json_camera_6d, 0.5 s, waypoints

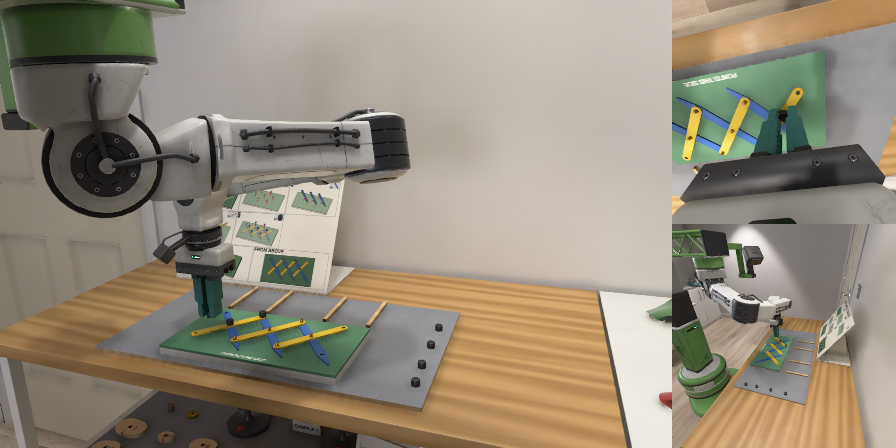R -231 155 973, 4 97 25, -93 -6 37, 13. Base. Camera 461, -4 -97 -25
{"arm": {"position": [-0.231, 0.155, 0.973], "rotation": [-0.368, 0.249, -0.896, -0.929, -0.059, 0.365], "gripper": 0.013}, "base": [0.000, 0.000, 0.000]}

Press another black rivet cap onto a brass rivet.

{"arm": {"position": [-0.182, 0.175, 0.939], "rotation": [-0.368, 0.246, -0.897, -0.929, -0.056, 0.366], "gripper": 0.000}, "base": [0.000, 0.000, 0.000]}
